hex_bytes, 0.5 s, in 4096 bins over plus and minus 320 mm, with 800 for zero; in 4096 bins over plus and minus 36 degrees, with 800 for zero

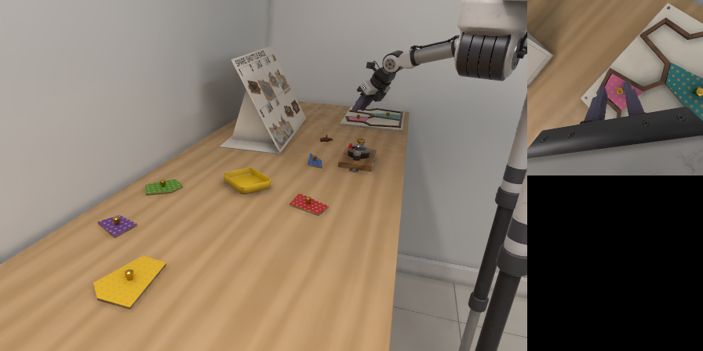R 369 358 1543, -34 82 47, 82 2 57, 30. Base. Camera 1217, 1 39 92, 100 -2 0

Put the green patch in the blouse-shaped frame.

7B352E68890C7C6685BAF800800800
